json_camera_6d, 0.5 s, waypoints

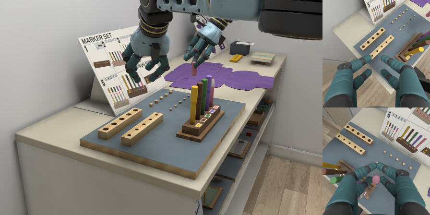R 102 -161 1072, -57 79 23, -15 -37 92, 0, tips 19 -6 130, 19 7 130, -19 15 132, -19 -16 132. L -43 -87 775, -19 58 79, 95 -10 30, 19, tips 19 18 131, 19 -18 131, -19 -18 131, -19 18 131. Base. Camera 456, 3 -93 -37
{"right": {"position": [0.102, -0.161, 1.072], "rotation": [-0.810, -0.485, -0.330, -0.148, -0.375, 0.915], "gripper": 0.000, "thumb": [0.019, -0.006, 0.130], "index": [0.019, 0.007, 0.130], "middle": [-0.019, 0.015, 0.132], "ring": [-0.019, -0.016, 0.132]}, "left": {"position": [-0.043, -0.087, 0.775], "rotation": [-0.252, -0.806, 0.536, 0.948, -0.096, 0.302], "gripper": 0.019, "thumb": [0.019, 0.018, 0.131], "index": [0.019, -0.018, 0.131], "middle": [-0.019, -0.018, 0.131], "ring": [-0.019, 0.018, 0.131]}, "base": [0.000, 0.000, 0.000]}

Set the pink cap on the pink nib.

{"right": {"position": [0.176, -0.173, 1.027], "rotation": [-0.822, -0.508, -0.257, -0.059, -0.373, 0.926], "gripper": 0.000, "thumb": [0.019, -0.005, 0.130], "index": [0.019, 0.003, 0.129], "middle": [-0.019, 0.008, 0.129], "ring": [-0.019, -0.008, 0.129]}, "left": {"position": [-0.043, -0.087, 0.775], "rotation": [-0.253, -0.806, 0.536, 0.948, -0.096, 0.303], "gripper": 0.019, "thumb": [0.019, 0.018, 0.131], "index": [0.019, -0.018, 0.131], "middle": [-0.019, -0.018, 0.131], "ring": [-0.019, 0.019, 0.131]}, "base": [0.000, -0.001, 0.001]}
